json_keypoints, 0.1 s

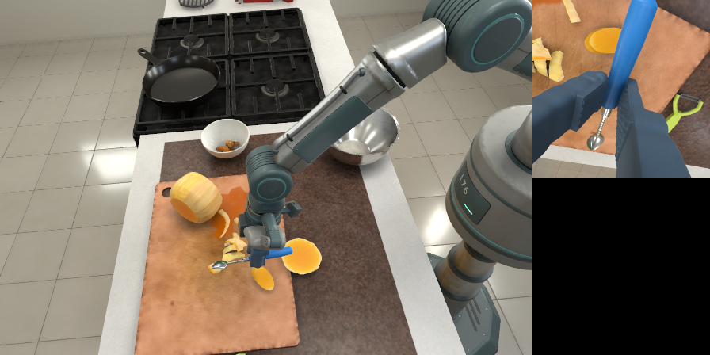R 716 162 1048, 15 14 -98, -12 98 13, 14. Camera 693 546 1792, -1 -63 -77, -100 8 -4
{"arm": {"points": [697.8, 145.1, 1165.6, 717.6, 145.3, 1046.0, 713.4, 179.1, 1050.4]}}

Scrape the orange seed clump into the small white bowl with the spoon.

{"arm": {"points": [693.4, 96.6, 1194.3, 708.0, 92.4, 1074.8, 703.2, 112.0, 1075.2]}}
